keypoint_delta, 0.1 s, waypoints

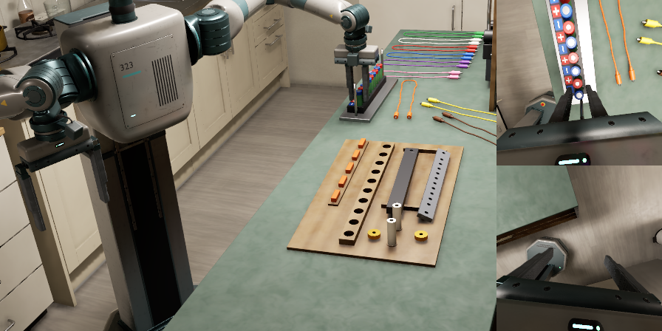R -429 692 1204, 0 100 0, -79 0 -62, 128. L 251 896 2091, 2 100 4, 91 0 -42, 35. Base. Camera 960, -5 47 88, 99 11 0

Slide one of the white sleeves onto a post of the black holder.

R499500500501500499501500499 L500434498500500499500501499 B499500500
